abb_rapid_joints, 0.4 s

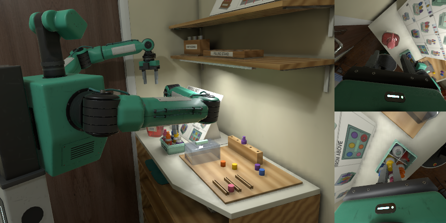R joints 81 13 -84 80 -99 92 -42, 631 6 897, 0 -1 -100, -95 -31 0, 14. L joints 114 34 -103 72 109 -96 -124, 698 253 1129, 1 -1 -100, 33 -94 1, 64. Torso joints 596. Base. Camera -316 -936 1347, 67 70 -25, 71 -70 -6
T_ROB_R: MoveAbsJ [81.2,13.5,-84.4,80.4,-99.4,92.4,-42.0], vmax, fine, tool0;
T_ROB_R: g_MoveTo 14.3;
T_ROB_L: MoveAbsJ [114.0,33.8,-103.4,71.6,108.6,-95.9,-124.0], vmax, fine, tool0;
T_ROB_L: g_MoveTo 63.9;
Set_torso [595.6];
Set_base [0.0,0.0,0.0];

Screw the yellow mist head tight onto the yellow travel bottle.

T_ROB_R: MoveAbsJ [79.8,13.7,-85.4,79.7,-100.4,91.0,-42.5], vmax, fine, tool0;
T_ROB_R: g_MoveTo 0.0;
T_ROB_L: MoveAbsJ [113.8,33.4,-103.4,70.7,108.6,-96.0,-124.5], vmax, fine, tool0;
Set_torso [594.8];
